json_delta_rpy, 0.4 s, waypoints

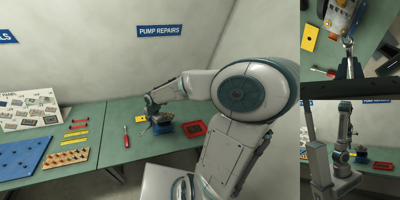R 363 217 178, 0 0 -100, -62 -79 1, 13. Base. Head 11 43. Camera 5 166 724, 72 14 -68, 19 -98 0

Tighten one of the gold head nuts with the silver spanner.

{"arm": {"position": {"x": 8.2, "y": -0.5, "z": -6.0}, "rotation": {"roll": 0.0, "pitch": 0.0, "yaw": -3.0}, "grip": 0.00}, "head": {"pan": -0.1, "tilt": 0.0}}
